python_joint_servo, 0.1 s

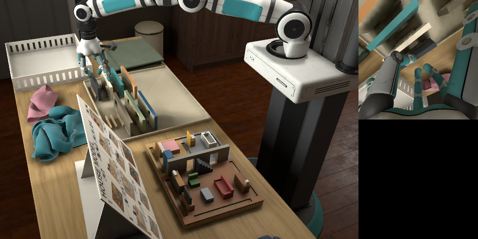R joints 32 73 35 3 74 -34, 694 -378 114, 0 7 -100, 100 2 0, 24, tips 0 -20 146, 113 -37 129, 12 16 146, -12 16 146, -112 -37 129. Torso joints 683. Base. Camera 920 954 867, -34 -73 -60, -92 40 3
arm.servo_j([0.557, 1.274, 0.614, 0.060, 1.291, -0.593])
arm.gripper.move(0.024)
arm.move_thumb(0.000, -0.020, 0.146)
arm.move_index(0.113, -0.037, 0.129)
arm.move_middle(0.012, 0.016, 0.146)
arm.move_ring(-0.012, 0.016, 0.146)
arm.move_little(-0.112, -0.037, 0.129)
torso.move(0.683)
base.move(0.000, 0.000, 0.000)

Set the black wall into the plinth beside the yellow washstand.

arm.servo_j([0.559, 1.292, 0.585, 0.058, 1.301, -0.598])
arm.move_middle(0.012, 0.017, 0.146)
arm.move_ring(-0.012, 0.016, 0.147)
arm.move_little(-0.112, -0.036, 0.130)
